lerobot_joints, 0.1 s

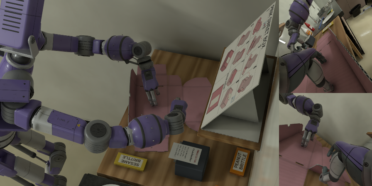R joints 105 29 -81 45 135 -57 -77, 674 -117 905, 14 32 -94, 31 89 34, 23, tips 16 22 104, 16 78 107, 6 43 74, -10 40 66. L joints 81 22 -43 75 74 -75 -62, 595 50 858, 22 -3 -98, 0 100 -3, 77, tips 13 0 124, 22 -90 126, 6 -93 126, -10 -41 64. Torso joints 394. Base. Camera 418 -1265 2304, 6 68 -73, 99 -13 -4
{"right_j1.pos": 104.9, "right_j2.pos": 29.5, "right_j3.pos": -80.7, "right_j4.pos": 44.7, "right_j5.pos": 134.7, "right_j6.pos": -56.7, "right_j7.pos": -77.0, "right_grip.pos": 24, "right_thumb_x.pos": 16.2, "right_thumb_y.pos": 22.0, "right_thumb_z.pos": 104.2, "right_index_x.pos": 16.0, "right_index_y.pos": 77.5, "right_index_z.pos": 107.2, "right_middle_x.pos": 6.4, "right_middle_y.pos": 43.4, "right_middle_z.pos": 73.8, "right_ring_x.pos": -10.2, "right_ring_y.pos": 40.2, "right_ring_z.pos": 65.8, "left_j1.pos": 81.2, "left_j2.pos": 22.3, "left_j3.pos": -43.2, "left_j4.pos": 74.9, "left_j5.pos": 74.5, "left_j6.pos": -74.5, "left_j7.pos": -62.5, "left_grip.pos": 80, "left_thumb_x.pos": 12.8, "left_thumb_y.pos": 0.3, "left_thumb_z.pos": 124.2, "left_index_x.pos": 21.8, "left_index_y.pos": -90.2, "left_index_z.pos": 125.6, "left_middle_x.pos": 6.1, "left_middle_y.pos": -92.7, "left_middle_z.pos": 125.6, "left_ring_x.pos": -10.0, "left_ring_y.pos": -40.8, "left_ring_z.pos": 64.0, "t1.pos": 394.5, "forward.pos": 0.0, "left.pos": 0.0, "turn_left.pos": 0.0}

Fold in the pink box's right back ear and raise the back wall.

{"right_j1.pos": 106.9, "right_j2.pos": 22.7, "right_j3.pos": -83.4, "right_j4.pos": 39.4, "right_j5.pos": 129.9, "right_j6.pos": -58.6, "right_j7.pos": -79.5, "right_grip.pos": 30, "right_thumb_x.pos": 19.2, "right_thumb_y.pos": 16.0, "right_thumb_z.pos": 106.2, "right_index_x.pos": 15.7, "right_index_y.pos": 77.5, "right_index_z.pos": 107.1, "right_middle_x.pos": 6.4, "right_middle_y.pos": 43.7, "right_middle_z.pos": 73.4, "right_ring_x.pos": -10.2, "right_ring_y.pos": 40.2, "right_ring_z.pos": 65.9, "left_j1.pos": 80.8, "left_j2.pos": 21.6, "left_j3.pos": -44.0, "left_j4.pos": 72.6, "left_j5.pos": 73.8, "left_j6.pos": -74.0, "left_j7.pos": -63.8, "left_grip.pos": 79, "left_thumb_x.pos": 15.4, "left_thumb_y.pos": -1.6, "left_thumb_z.pos": 124.8, "left_index_x.pos": 23.6, "left_index_y.pos": -92.1, "left_index_z.pos": 126.0, "left_middle_x.pos": 6.0, "left_middle_y.pos": -92.2, "left_middle_z.pos": 125.6, "left_ring_x.pos": -9.9, "left_ring_y.pos": -40.9, "left_ring_z.pos": 63.6, "t1.pos": 393.1, "forward.pos": -0.1, "left.pos": 0.2, "turn_left.pos": 0.1}
